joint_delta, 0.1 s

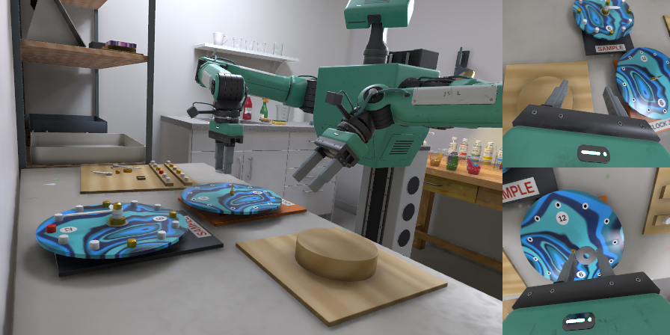R joints 99 21 -101 99 -83 81 -104, 553 -21 105, 0 0 -100, 2 -100 0, 39. L joints 98 74 -103 139 51 -60 61, 508 270 139, 64 -17 -75, -26 -97 0, 70. Torso joints 556. Base. Camera 962 800 292, -51 -84 -19, -86 50 8

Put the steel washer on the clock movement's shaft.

R493459504489496499495498 L500500500500501500500500 B500500500
